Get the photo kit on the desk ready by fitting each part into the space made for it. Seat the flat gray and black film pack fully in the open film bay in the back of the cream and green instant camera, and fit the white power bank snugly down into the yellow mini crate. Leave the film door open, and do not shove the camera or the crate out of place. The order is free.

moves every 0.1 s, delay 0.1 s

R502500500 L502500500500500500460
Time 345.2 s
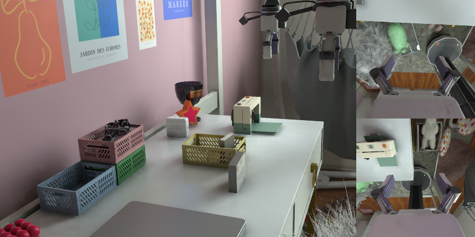C516 R577549592500600500543500590096e640447584 L574541452500600500543500590096e614434410

L494500500499498501460
L482500500498496502460
L465499501497493503463
L453499504496492505500
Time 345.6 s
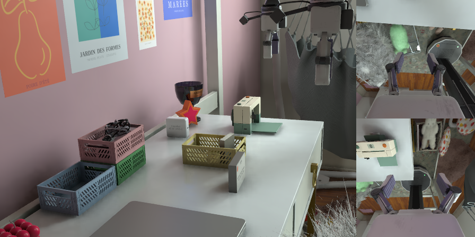C516 R578548592500600500543500590096e640447584 L567541451499600498538502592047e610430417

L445499510497491507500
L443499516497493509500
L444498523499494511500
L447498529500497512500
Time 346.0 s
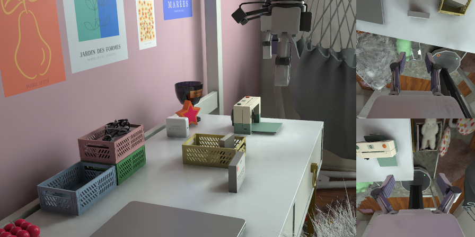C516 R577549592500600500543500590096e640447583 L546541456490599493528510595048e600428439

L450499535501498513500
L453501539501499513500
L458502544502500512500
L462502547503502512500
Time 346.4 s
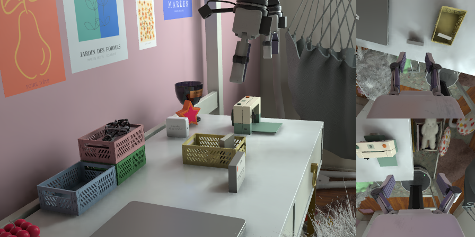C516 R577549592500600500543500590096e640447583 L526541469476597493525513596048e593432458

L466502551504503512500
L469503552504503512500
L474504554505503511500
L478505556506503510500
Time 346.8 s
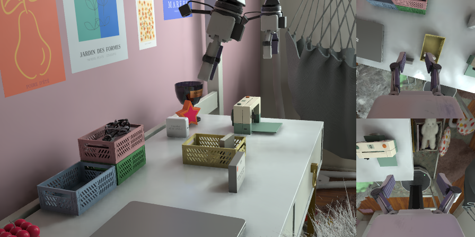C516 R577548592500600500543500590096e640447583 L513542488462592498526513596048e590439475

L483505558506504509500
L485506559506505509500
L489506560507505509500
L493507561507505509500
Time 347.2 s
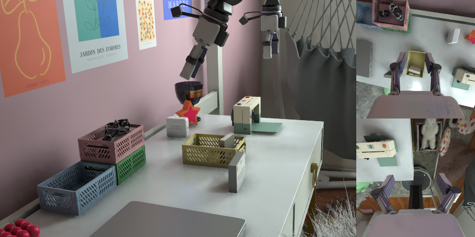C516 R577549592500600500543500590096e640447583 L505545510452587506530510595048e590447489

L498506561507504508500
L501507561508505507500
L504506559508505507500
L505507556508505506500
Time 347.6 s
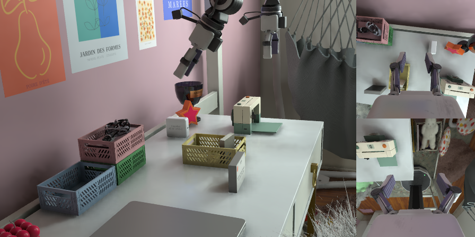C516 R577549592500600500543500590096e640447583 L503547533445581517535504594048e592455501

L505505547506504505500
L504504535505503504500
L503501520
L503501509
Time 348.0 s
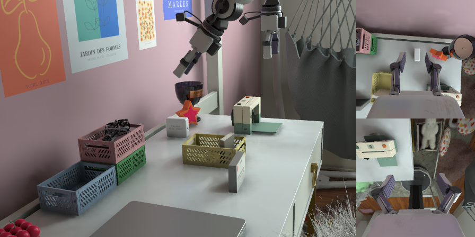C516 R577549592500600500543500590096e640447583 L503549548441577524539500592048e594461508

L502499502501500501500
hold
hold
R502501501 L503501500
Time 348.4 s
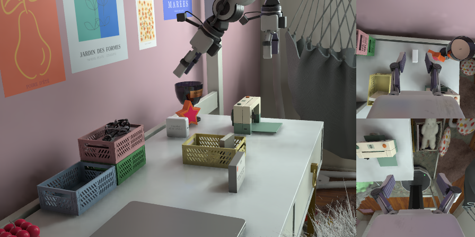C516 R577548592500600500543500590096e640447583 L503549548441577525539500592048e594461508

R502506501e499508503 L503505500e500509500
R502513500e499515503 L502512500e500516500
R502521500e499523503 L502521500e500525500
R501527500e499528503 L502526500e500530500
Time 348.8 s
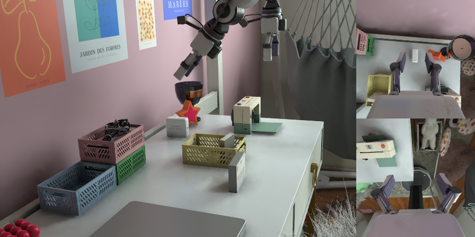C516 R578553592500600500543500590096e640451583 L503553548441577525539500592048e594465508

R501526500e499528503 L502526500e500529500
R501523500e499525502 L502522500e500526500
R502519500e500522502 L502519500e500524500
R503520500e500523502 L503519500e500524500
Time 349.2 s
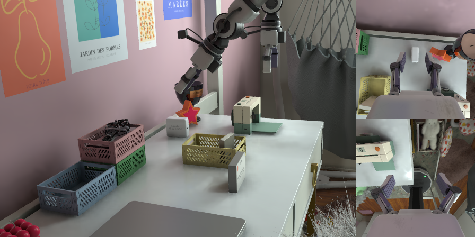C516 R577562592500600500543500590096e640460584 L503563548441577525539500592048e594474508

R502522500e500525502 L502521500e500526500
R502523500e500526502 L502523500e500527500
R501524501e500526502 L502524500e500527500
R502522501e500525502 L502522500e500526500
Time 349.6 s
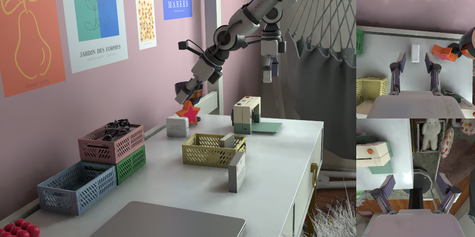C516 R577570592500600500543500590096e640469583 L503571548441577525539500592048e594483508

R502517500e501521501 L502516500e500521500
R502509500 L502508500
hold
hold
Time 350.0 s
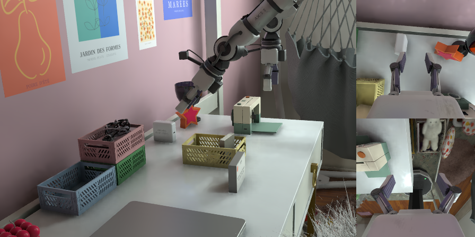C516 R577575592500600500543500590096e640473583 L503575548441576525539500592048e594487508

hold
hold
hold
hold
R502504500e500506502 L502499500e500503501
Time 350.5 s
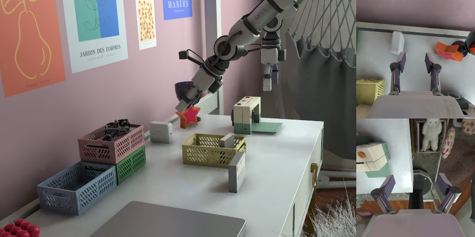C516 R577575592500600500543500590096e640474583 L503575548441577525539500592048e594487508

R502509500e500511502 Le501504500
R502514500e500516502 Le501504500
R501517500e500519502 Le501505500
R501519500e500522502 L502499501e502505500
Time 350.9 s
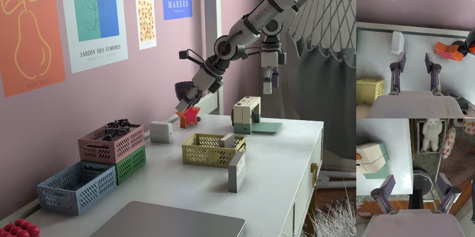C516 R577579592500600500543500590096e640478583 L503575548441576525539500592048e594488508

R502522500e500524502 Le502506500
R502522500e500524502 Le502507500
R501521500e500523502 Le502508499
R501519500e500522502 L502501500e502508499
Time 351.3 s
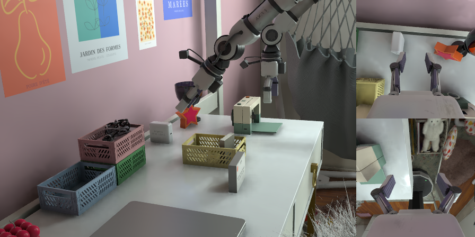C516 R577587592500600500543500590096e640486583 L503575548441576525539500592048e595489508

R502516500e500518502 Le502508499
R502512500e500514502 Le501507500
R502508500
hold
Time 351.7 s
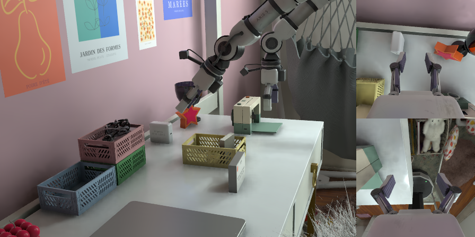C516 R578592592500600500543500590096e640491583 L503575548441576525539500592048e596490507

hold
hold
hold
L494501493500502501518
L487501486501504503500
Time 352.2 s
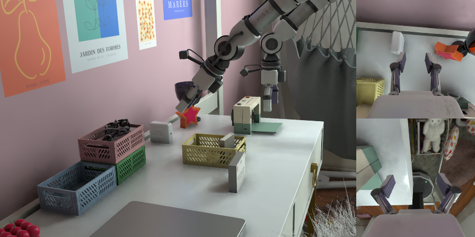C516 R577592592500600500543500590096e640491583 L503575548441576525539500592049e595491507

L480501479502505504500
L477503478503506505500
L477507481502506505500
L479514485502505504500
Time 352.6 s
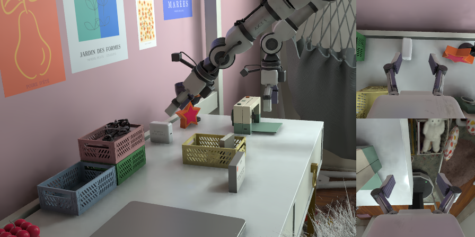C516 R577592592500600500543500590096e640491583 L494576540439572532546500589066e591497499

L484522493
L489526498
L494525502500501501500
L497520503
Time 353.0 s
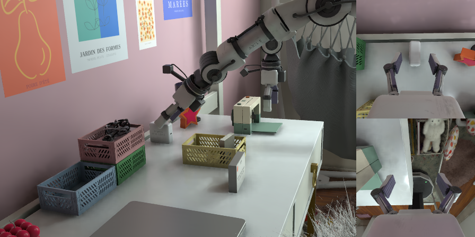C516 R577592592500600500543500590096e640491583 L488585538439571534548500588066e590512498

L499512502
L501505501
hold
hold
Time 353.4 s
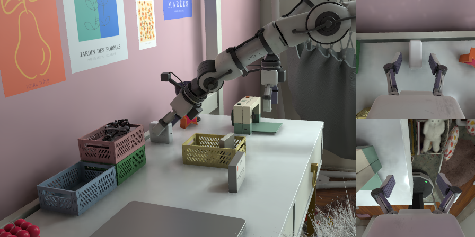C516 R577592592500600500543500590096e640491583 L487588539438571534549500587066e590519498

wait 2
L503500499500500500460
L503500499500500500460
L503500499500500500460
L503499499500500501475
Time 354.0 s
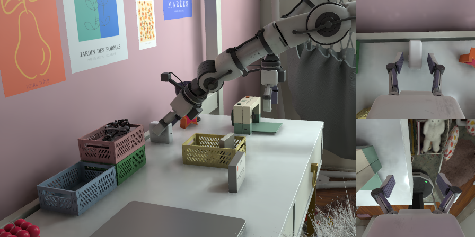C516 R577592592500600500543500590096e640491583 L487589539438571534549500587036e590519498

hold
hold
L504497500500500500493
L504487500500500500504
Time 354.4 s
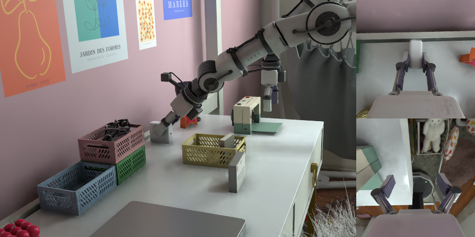C516 R577592592500600500543500590096e640491583 L487589538438571534549500587029e590518498

L504474500
L504461497500499500500
L504456494500497500500
L504466490500490500500
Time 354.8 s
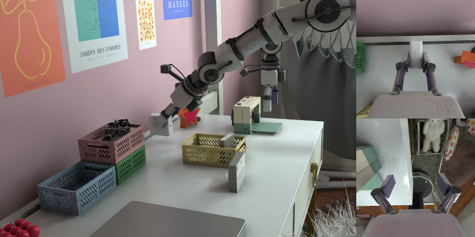C516 R577592592500600500543500590096e640491583 L487579538438571534548500588029e590505498

L505482487500484499500
L505496485500480500500
L505498484500479500500
L506499483499479500500
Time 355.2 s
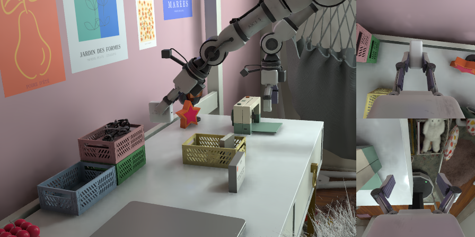C516 R577592592500600500543500590096e640491583 L489572533433571521529500596029e591496499

L507498482499478501500
L509499481499478501500
L510499481500478501500
L511498481500478501500
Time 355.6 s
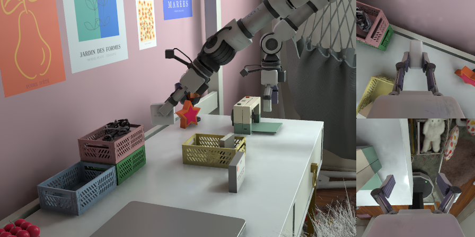C516 R577592592500600500543500590096e640491583 L491572527430571502503500600029e593492502

L512498480500478501500
L513498481500478501500
L514499481500478500500
L515499482499478500500
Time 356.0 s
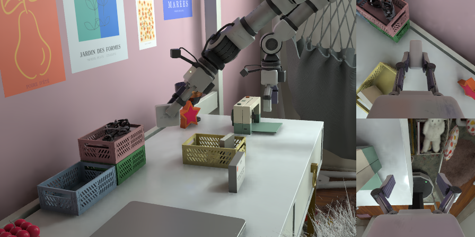C516 R577592592500600500543500590096e640491583 L495571520431571483475499597029e594491504

L516499482499478500500
L517499483499479500500
L517499483500479500500
L518499483500478500500
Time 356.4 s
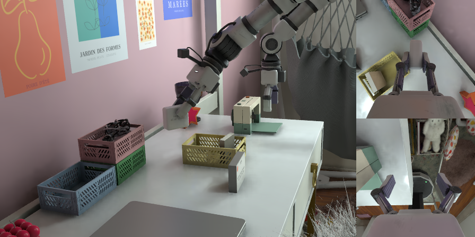C516 R577592592500600500543500590096e640491583 L500570514439571464449500586029e595490506

L519499484500478500500
L520500485499478500500
L520500486499479500500
L521500486500478500500
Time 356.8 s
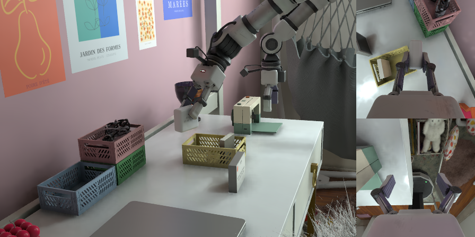C516 R577592592500600500543500590096e640491583 L507570508452571449427500569029e596492508

L522499486500479500500
L521499488500480500500
L519499490499482500500
L513499494499488500500
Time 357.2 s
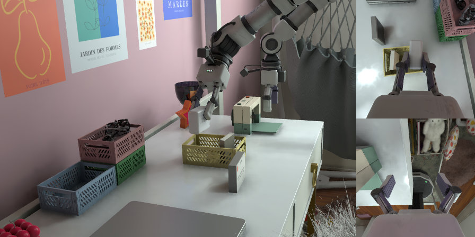C516 R577592592500600500543500590096e640491583 L514570503467571438412500548029e595493508

L508500496
L504500499500498500500
hold
hold
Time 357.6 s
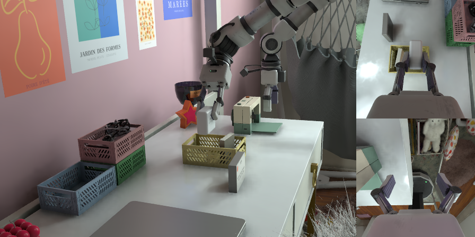C516 R577592592500600500543500590096e640491583 L516570502472571435408500540029e595494508

hold
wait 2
L503499500
L504499500
hold
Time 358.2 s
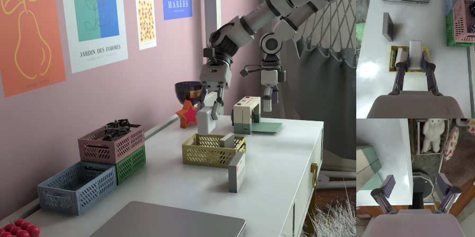C516 R577592592500600500543500590096e640491583 L517570502472571435408500540029e595494508

hold
hold
L501513499500500501500
L501527498
L501539498
